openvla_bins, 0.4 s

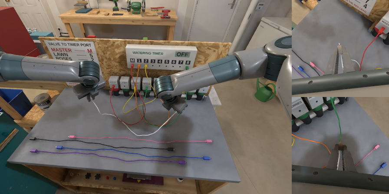R 166 67 694, 38 39 84, 66 53 -54, 12. L -294 6 702, -34 36 87, 73 -47 49, 12. Base. Head 4 44. Camera 670, 0 -72 -70

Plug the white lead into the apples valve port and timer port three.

146 106 137 127 95 98 0 199 102 125 127 158 159 1 128 128 128 128 128
